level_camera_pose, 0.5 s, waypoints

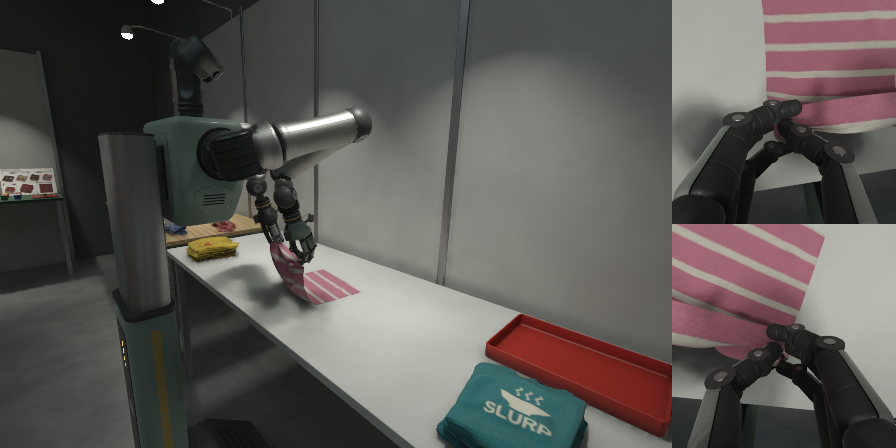R -100 363 1074, 26 95 17, 84 -14 -53, 2, tips 0 -12 144, 23 -7 141, 0 8 148, -23 -4 144. L -234 351 1246, 26 95 18, 45 4 -89, 0, tips 0 2 142, 23 7 141, 0 -13 149, -23 8 141. Base. Camera 533, 0 22 98, 100 -1 0
R475591519526595517584486447002t500500500i500500500m500500500r500500500 L442588562526595518545504411000t500500500i500500500m500500500r500500500 B500500500

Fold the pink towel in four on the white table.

R480592523528595517583485446000t500519490m500484493r500493496 L449588568527595518544504410000t500485490i500500499m500520491r500501500
